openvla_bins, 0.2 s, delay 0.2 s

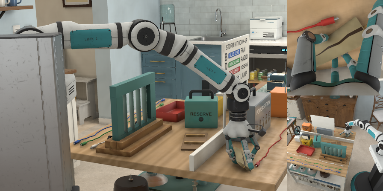R 345 231 1697, 4 98 21, -99 2 13, 25, tips 0 -42 147, 110 -36 132, 8 8 148, -5 6 149, -113 -37 129. Base. Camera 620, -4 -98 -21

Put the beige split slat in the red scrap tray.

129 128 128 128 128 128 26 128 144 121 123 129 132 121 118 116 137 116 118 132 129 132 128 128 128
